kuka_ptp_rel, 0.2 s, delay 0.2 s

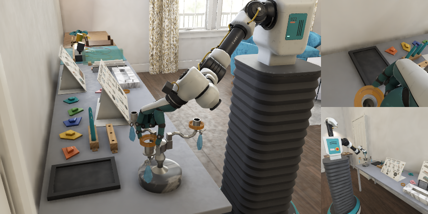R joints 30 44 61 -5 -96 118, 393 -710 262, 23 -25 -94, -72 -69 1, 38, tips 15 6 125, 15 73 126, 6 45 63, -10 42 56, -22 42 51. Torso joints 447. Base. Camera 1146 -837 697, -89 20 -40, 22 98 0

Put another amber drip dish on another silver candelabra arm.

PTP_REL {A1 -0.24, A2 -0.07, A3 -0.18, A4 0.04, A5 0.34, A6 0.21}
GRIP(22.6)
